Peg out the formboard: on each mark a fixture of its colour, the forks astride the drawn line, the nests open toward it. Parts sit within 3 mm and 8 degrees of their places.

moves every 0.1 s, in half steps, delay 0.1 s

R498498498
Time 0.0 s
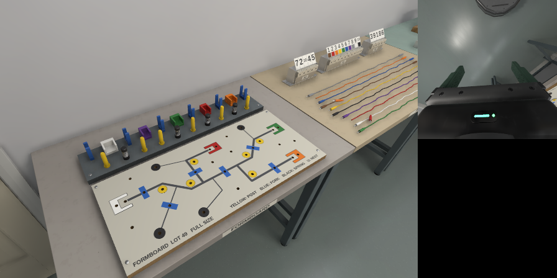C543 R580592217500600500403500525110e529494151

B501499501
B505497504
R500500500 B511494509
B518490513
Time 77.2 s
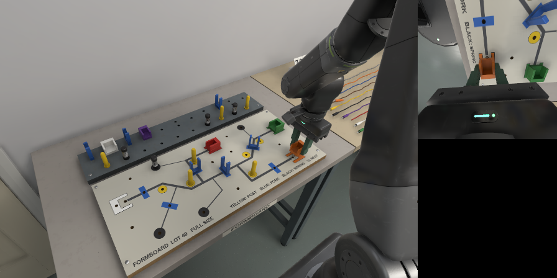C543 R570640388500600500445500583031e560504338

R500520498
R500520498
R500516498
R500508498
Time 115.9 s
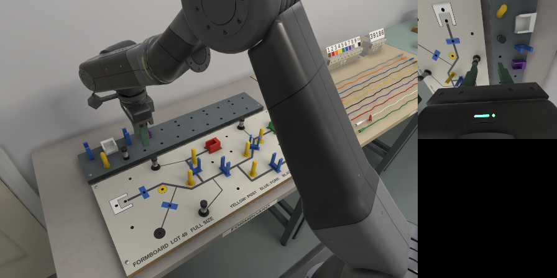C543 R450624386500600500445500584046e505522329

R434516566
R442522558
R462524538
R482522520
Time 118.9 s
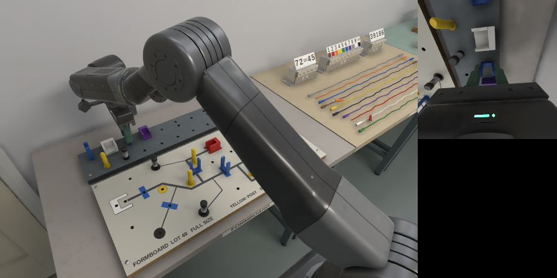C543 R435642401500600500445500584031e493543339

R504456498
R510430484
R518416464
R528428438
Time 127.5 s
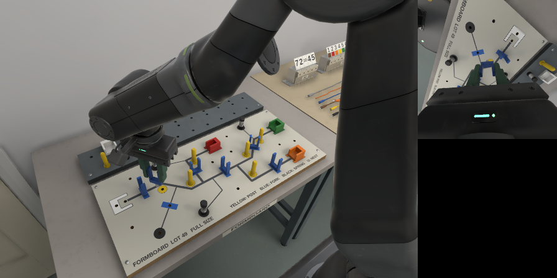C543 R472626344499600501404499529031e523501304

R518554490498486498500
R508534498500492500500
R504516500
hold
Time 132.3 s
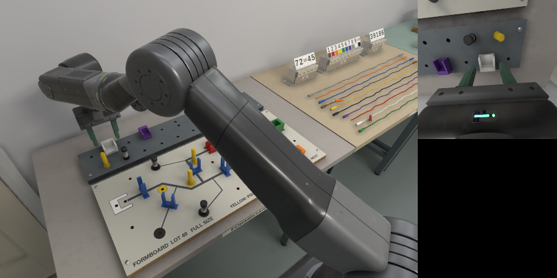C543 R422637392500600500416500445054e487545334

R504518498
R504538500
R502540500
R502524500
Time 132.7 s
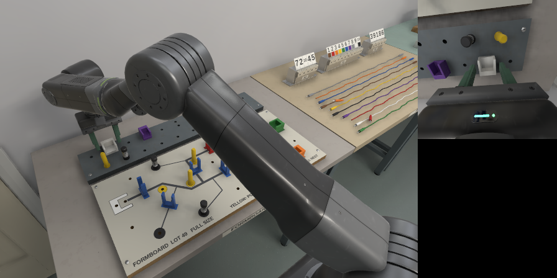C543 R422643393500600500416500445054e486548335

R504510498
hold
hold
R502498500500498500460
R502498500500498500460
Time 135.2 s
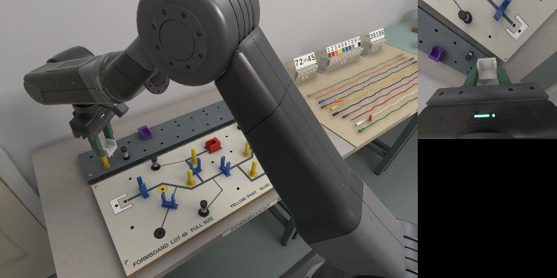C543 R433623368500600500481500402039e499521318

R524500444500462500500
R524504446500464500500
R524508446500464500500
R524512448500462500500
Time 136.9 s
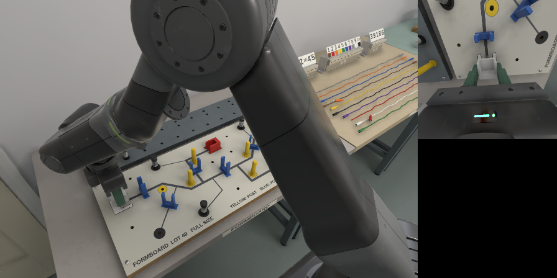C543 R443639343500600500555500417039e500517307

R502516500
R502518500
R502518500
R502516500
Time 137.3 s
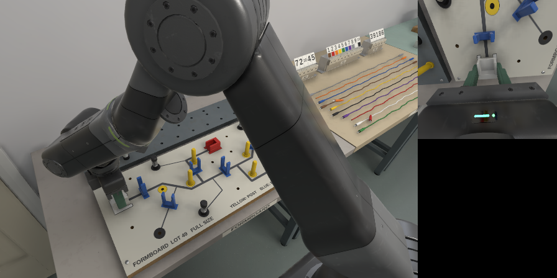C543 R443643343500600500555500417039e498519308

R502510500
hold
hold
R502500500500500500515
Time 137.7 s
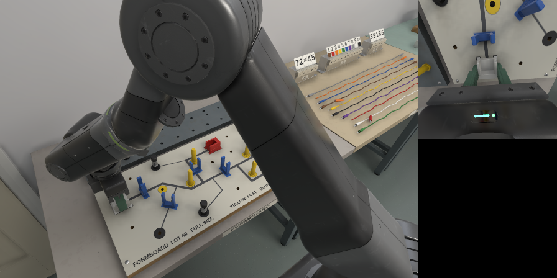C543 R443645343500600500555500417039e497519308

hold
hold
hold
R502488498
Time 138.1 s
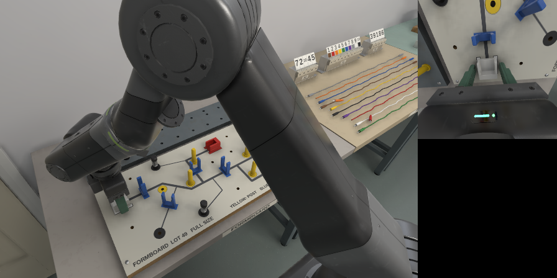C543 R443645343500600500555500417054e497520308

R502470498
R500444502500502500500
R498422510500506500500
R486426532500512500476
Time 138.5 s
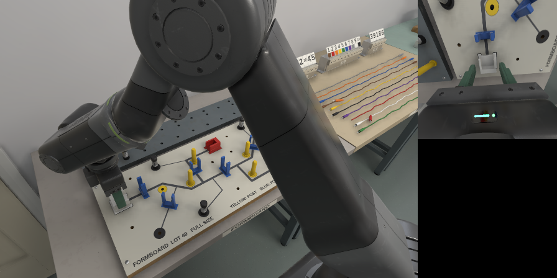C543 R442634344500600500554500416054e502515307

R468454562500522500500
R454480584500528500500
R450494590500532500500
R452498588500530502500
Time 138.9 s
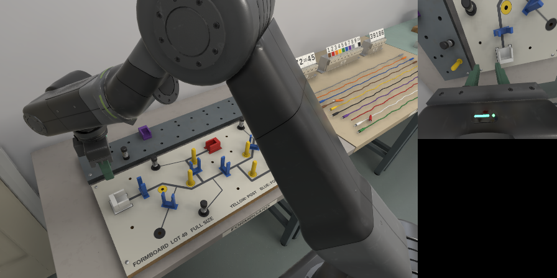C543 R433628360501600500537500407030e498521315

R454502582502528502500
R464504566502522502500
R478508544500516500500
R490506522500510500500
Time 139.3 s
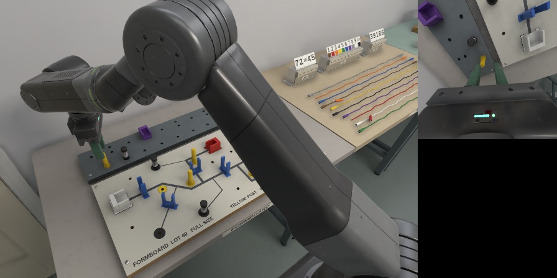C543 R425630374500600500521500402030e492531323

R498502508
R502498502502500502500
R502498500
hold
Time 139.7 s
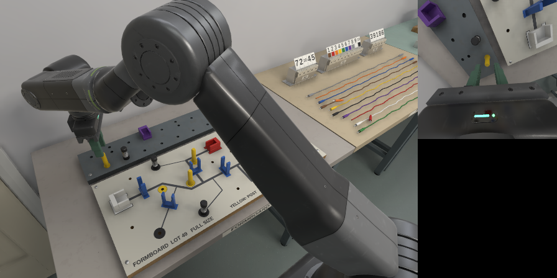C543 R425630375500600500519501402030e491532323

R502514500
R504540500
R504554500
R502544500
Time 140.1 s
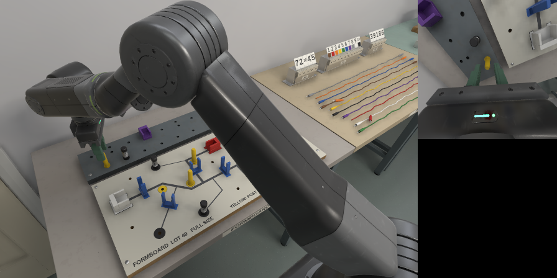C543 R425637375500600500519500402030e489535324

R502524500
hold
R504500500
R502498500500500500470
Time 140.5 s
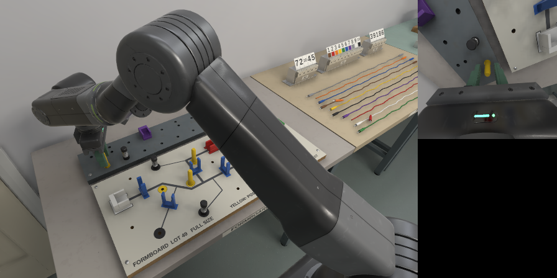C543 R425641376500600500519500402030e489536325

R502498500
hold
hold
hold
hold
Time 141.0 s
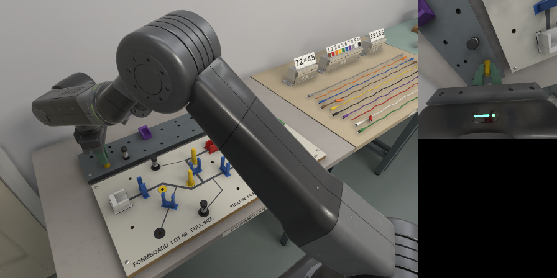C543 R425641376500600500519500402012e488537325

R502494500
R502476500
R506452498
R526430488
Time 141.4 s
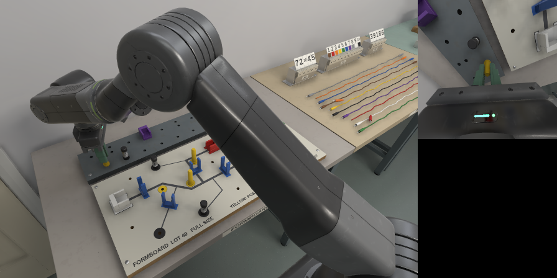C543 R425636376500600500519500402012e490534324

R550420476
R578436464
R596462456
R604484454
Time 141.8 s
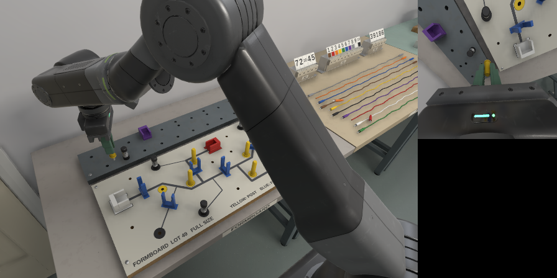C543 R440624369499600501519501402012e503518318

R606496452
R606508452
R600520454
R580538462
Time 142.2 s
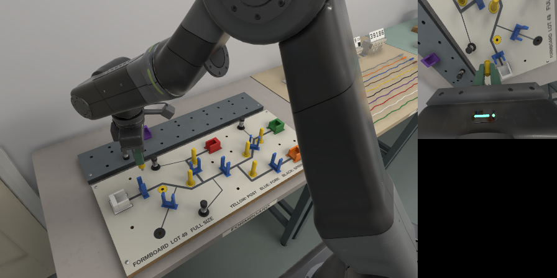C543 R461625359499600501519501402012e516507312

R558550474
R532544486
R512532494
R502516498
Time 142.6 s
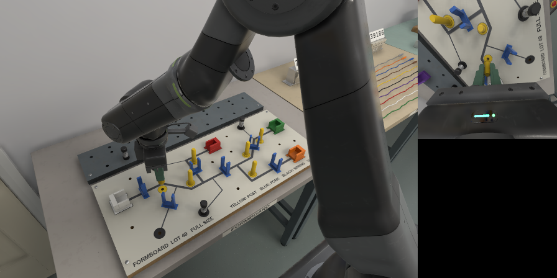C543 R469634355500600500519500402012e515507312

hold
hold
R502504498
R500510498
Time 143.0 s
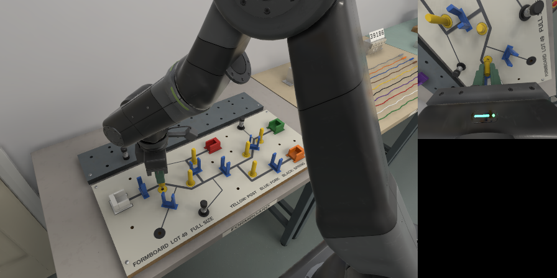C543 R469636355500600500519500402012e515508313

R500516498
R500518498
R500520500
R502518500
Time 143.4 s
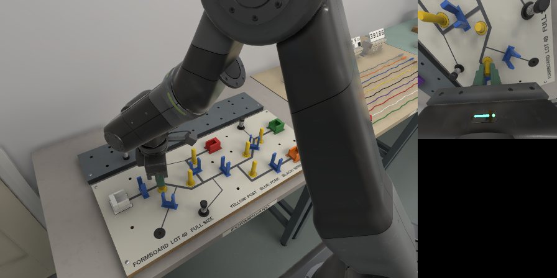C543 R469640355500600500519500402012e512510314

hold
hold
R502502500500500500518
hold
hold
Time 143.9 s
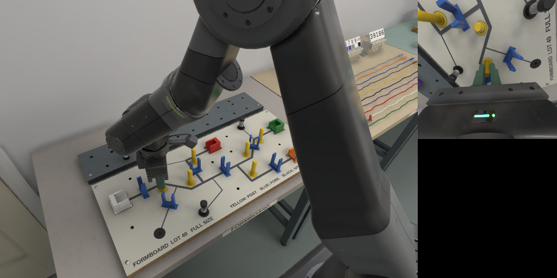C543 R469641355500600500519500402012e511510314

hold
R502498498
hold
R502494500
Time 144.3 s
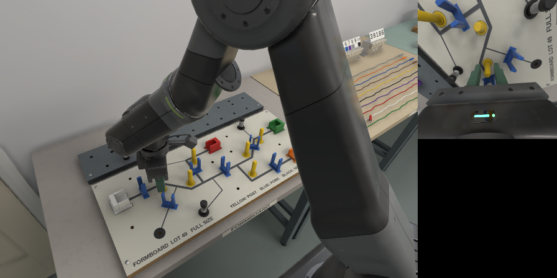C543 R469641355500600500519500402030e511511314

R502480500
R500458500
R498430502
R492416508500500500505
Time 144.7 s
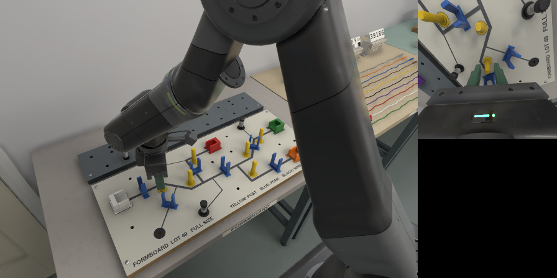C543 R468635355500600500519500402030e516507312

R468432532
R442462556
R426484568
R424494570
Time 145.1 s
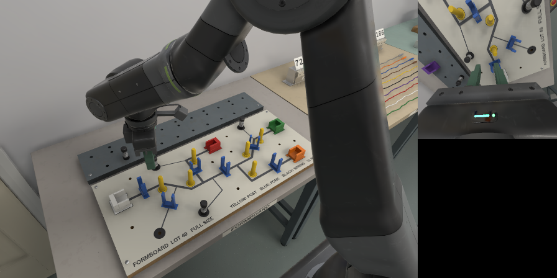C543 R460623363500600500519500402035e513510315

R424502570
R428512568
R436528560
R448542548
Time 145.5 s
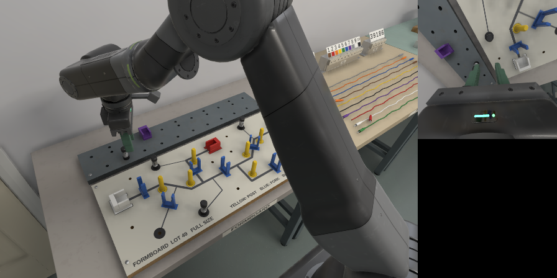C543 R443625378501600500519500402035e501522325

R470542530
R490530512
R500514502
hold
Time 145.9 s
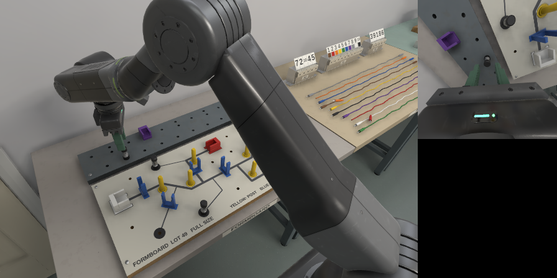C543 R437633384500600500519500402035e497529328

hold
hold
R502530500
R502558500
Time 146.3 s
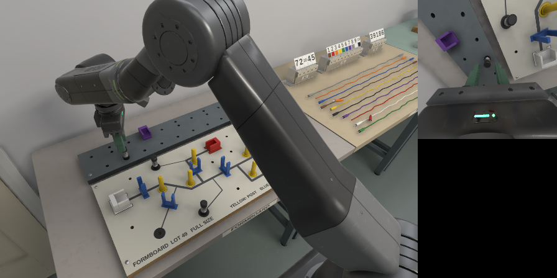C543 R437635384500600500519500402035e496530329

R502560500
R504538500
R504516498
hold
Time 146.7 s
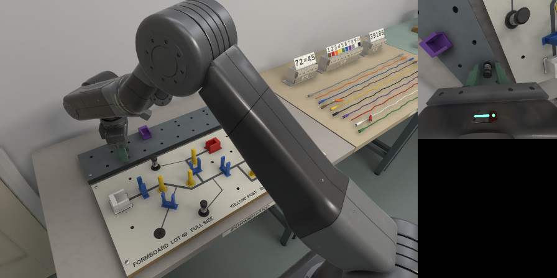C543 R437645384500600500519500402035e493534330

R502498500
R502498500500500500465
hold
hold
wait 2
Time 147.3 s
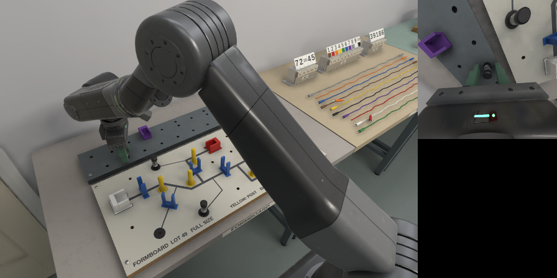C543 R437645384500600500519500402029e493534330

hold
R502496500
R502480500
R504460498
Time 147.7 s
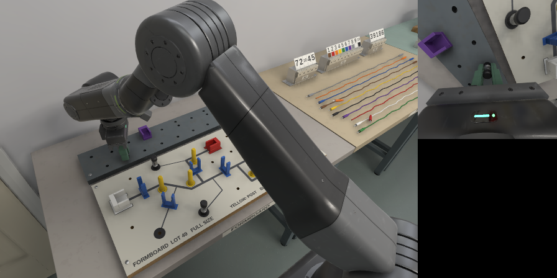C543 R437644384500600500519500402016e494534330

R510434488
R516416474
R528422450
R542442430
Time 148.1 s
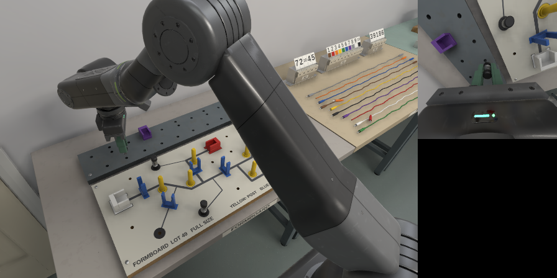C543 R439630380500600501519500402016e500523324

R550462418
R552476412
R552488410
R552496410
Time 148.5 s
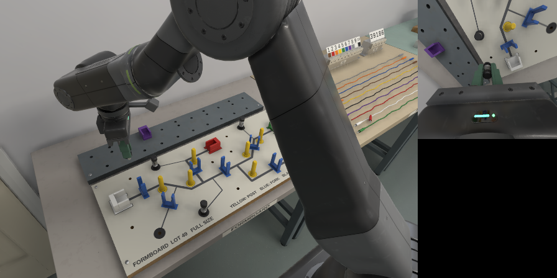C543 R449623362500600501519501402016e510511313

R554498410
R554500410
R554506408
R552514410
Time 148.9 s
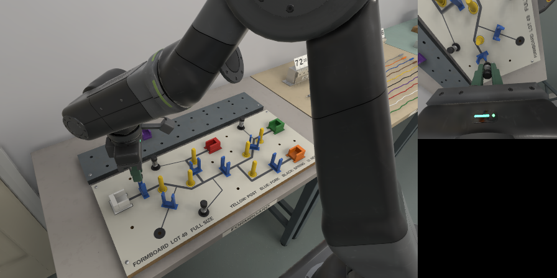C543 R460623343500600501519501402016e519503302

R550528416
R544542424
R532552446
R520554468
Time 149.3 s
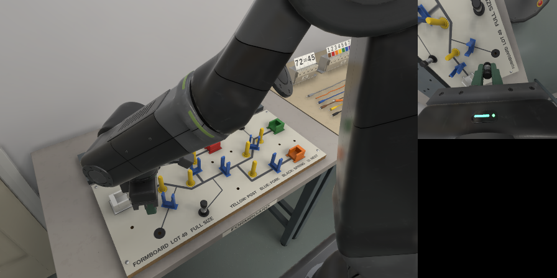C543 R470631326500600501519501402016e521501296

R510544486
R504528496
R502514500
hold
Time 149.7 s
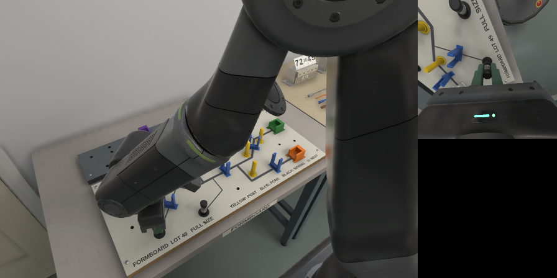C543 R472639323500600500519500402016e516504296

hold
hold
R500502500
R498508500
R500516500
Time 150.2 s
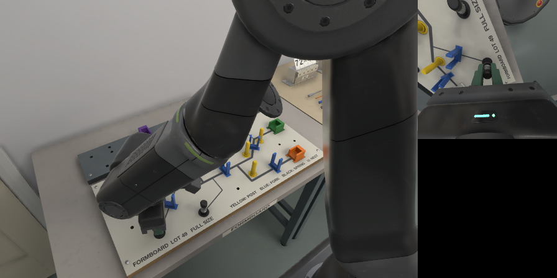C543 R472640323500600500519500402016e515504296

R502520500
R502520500
R500516500
R502510500
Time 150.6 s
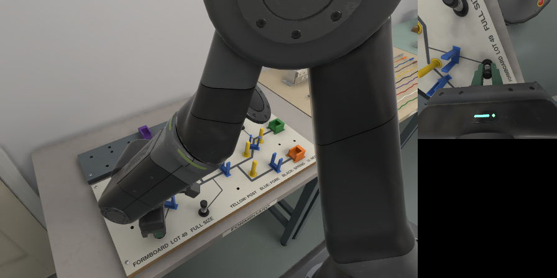C543 R471644323500600500519500402016e512506297

R502502500500500502500
hold
hold
R502500500500500500519
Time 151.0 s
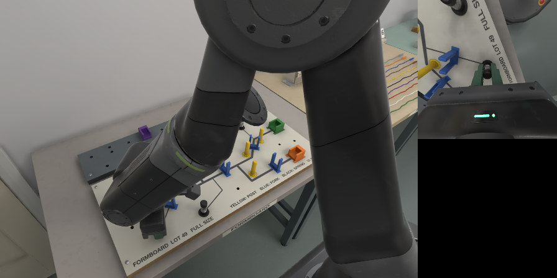C543 R471645323500600500519500402016e512506297

hold
hold
hold
R502496500
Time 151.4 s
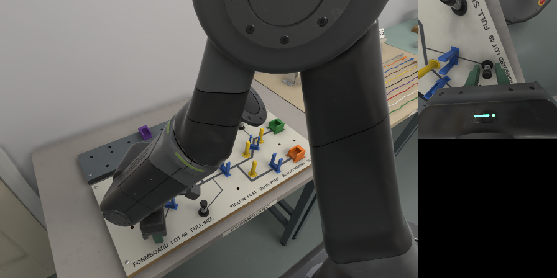C543 R471645323500600500519500402035e511507297

R502478500
R502452500
R504420500
R504396498500500500540
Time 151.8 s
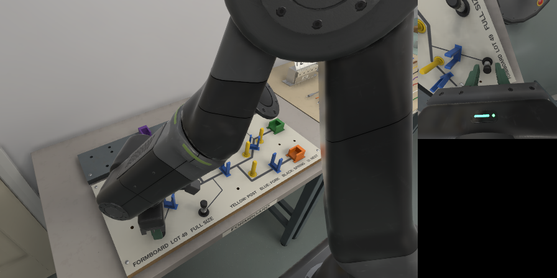C543 R471635323500600500519500402035e519502296

R504386498500500500540
R506386494500500500540
R510392488500500500540
R514406480500500500540
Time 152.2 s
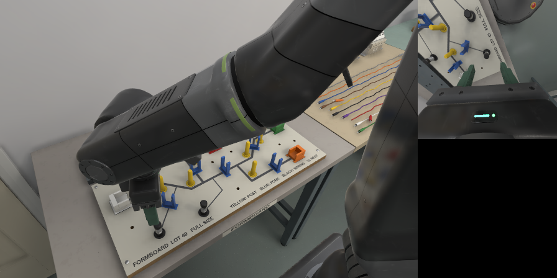C543 R472611321499600500519501402075e538494291

R520444474500500500535
R520480474
R512498484
hold
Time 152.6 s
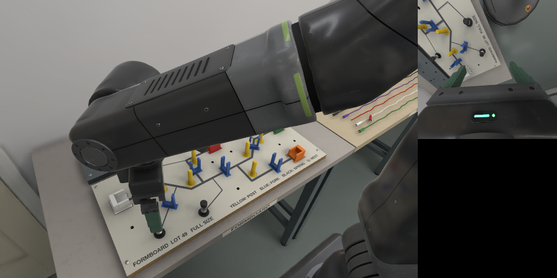C543 R476604317499600501519501402110e546492288

hold
R502500500
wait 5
R500500502
hold
